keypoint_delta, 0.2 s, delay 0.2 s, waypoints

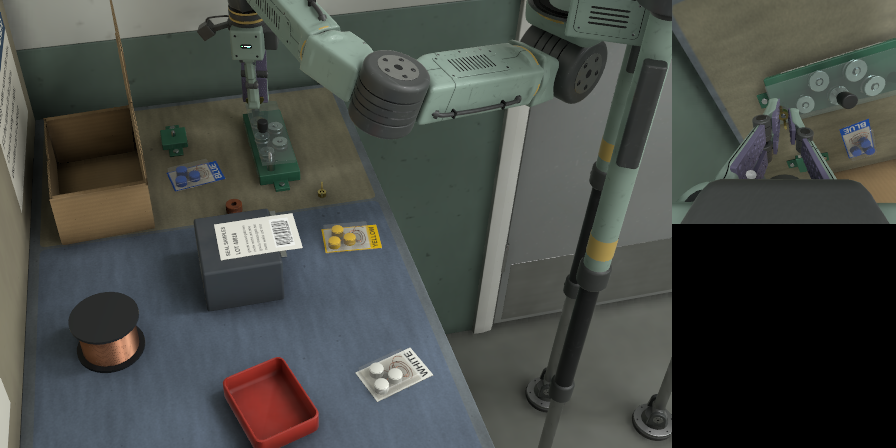R -143 831 1298, 1 100 -1, -6 -1 -100, 10. Base. Camera 895, 0 66 76, 100 0 0

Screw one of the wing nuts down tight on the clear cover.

R501500500512500492487500510 B500500500
